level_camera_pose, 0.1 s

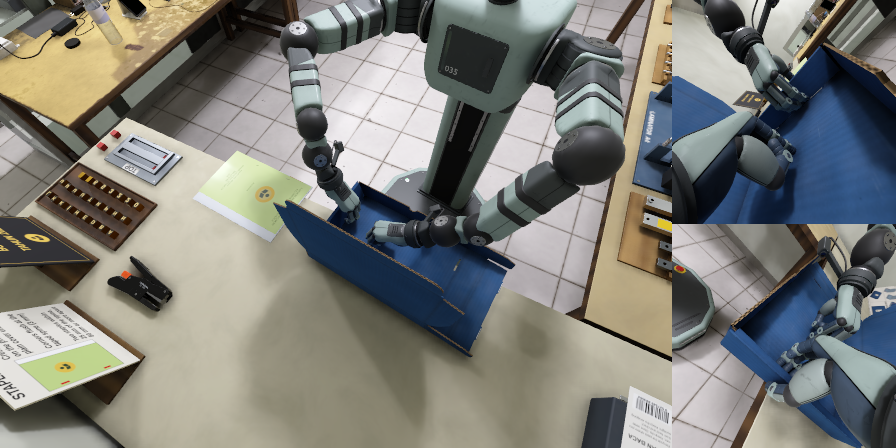R -26 784 478, -15 98 12, 76 19 -63, 25, tips 13 24 104, 18 61 105, 3 62 105, -11 62 102. L 51 795 388, -35 93 8, 90 36 -22, 0, tips 18 -37 67, 14 -42 105, 5 -37 63, -9 -34 55. Base. Camera 1606, -6 87 48, 100 6 0
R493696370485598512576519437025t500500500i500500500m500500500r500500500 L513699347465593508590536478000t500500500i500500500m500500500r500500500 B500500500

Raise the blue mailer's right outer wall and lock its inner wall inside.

R493696370486598512575518437008t501508498i500492498m500496499r500497499 L514704346468594507592533478000t501500500i501507498m500499500
